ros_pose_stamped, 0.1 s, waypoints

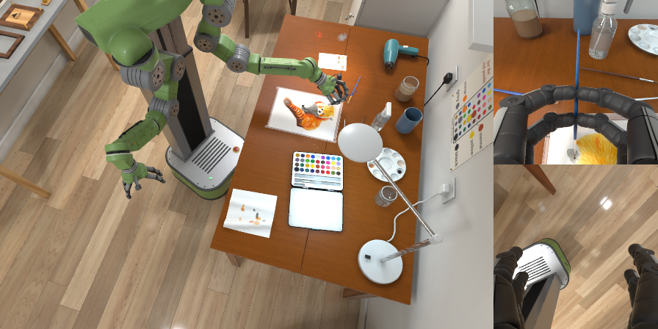R 190 -457 139, 10 -4 -99, -42 -91 -1, 126, tips 18 -74 147, 18 74 147, -18 74 147, -18 -74 147. L 593 450 80, 76 30 -58, 37 -93 0, 0, tips 17 8 130, 18 -7 130, -18 -7 131, -18 8 131. Base. Camera 836 -536 1352, -28 31 -91, 78 63 -3
right_pose: {position: {x: 0.1900, y: -0.4570, z: 0.1391}, orientation: {x: 0.975, y: -0.214, z: 0.055, w: 0.008}}
right_gripper: {position: 0.1261}
right_thumb: {thumb_x: 0.0184, thumb_y: -0.0738, thumb_z: 0.1467}
right_index: {index_x: 0.0184, index_y: 0.0736, index_z: 0.1467}
right_middle: {middle_x: -0.0184, middle_y: 0.0736, middle_z: 0.1467}
right_ring: {ring_x: -0.0184, ring_y: -0.0736, ring_z: 0.1467}
left_pose: {position: {x: 0.5927, y: 0.4501, z: 0.0797}, orientation: {x: -0.873, y: -0.164, z: -0.451, w: 0.087}}
left_gripper: {position: 0.0000}
left_thumb: {thumb_x: 0.0174, thumb_y: 0.0077, thumb_z: 0.1304}
left_index: {index_x: 0.0184, index_y: -0.0068, index_z: 0.1303}
left_middle: {middle_x: -0.0184, middle_y: -0.0073, middle_z: 0.1307}
left_ring: {ring_x: -0.0184, ring_y: 0.0085, ring_z: 0.1307}
base: {forward: 0.0000, left: 0.0000, turn_left: 0.000}

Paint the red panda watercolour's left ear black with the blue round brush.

right_pose: {position: {x: 0.1896, y: -0.4574, z: 0.1388}, orientation: {x: 0.975, y: -0.214, z: 0.055, w: 0.007}}
left_pose: {position: {x: 0.5929, y: 0.4498, z: 0.0800}, orientation: {x: -0.874, y: -0.161, z: -0.450, w: 0.087}}
left_thumb: {thumb_x: 0.0185, thumb_y: -0.0066, thumb_z: 0.1200}
left_index: {index_x: 0.0194, index_y: 0.0181, index_z: 0.1054}
left_middle: {middle_x: -0.0174, middle_y: 0.0167, middle_z: 0.1128}
left_ring: {ring_x: -0.0174, ring_y: -0.0152, ring_z: 0.1142}
